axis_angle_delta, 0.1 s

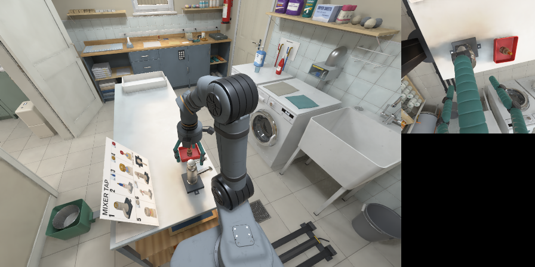R 474 16 1101, 1 1 -100, 86 51 1, 109. Base. Camera 17 140 1697, 68 -26 -69, -35 -94 0

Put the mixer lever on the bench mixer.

position: -0.7 0.0 1.9; rotation: -0.25 0.96 -0.14 0.3; gripper: 11.1
base: 0.0 0.0 0.0
